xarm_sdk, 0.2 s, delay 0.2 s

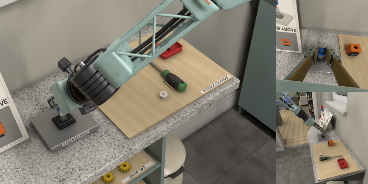R 725 -788 120, -4 -68 -73, -100 6 -1, 29. Base. Camera 1123 78 1053, -44 -56 -70, -78 62 -1
arm.set_servo_cartesian([725.3, -787.8, 119.6, -179.4, -42.8, -93.9])
arm.set_gripper_position(139)
base.move(0.0, 0.0, 0.0)

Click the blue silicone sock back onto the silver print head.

arm.set_servo_cartesian([725.6, -789.1, 107.9, -179.8, -42.4, -93.7])
arm.set_gripper_position(116)
base.move(0.1, 0.1, 0.0)
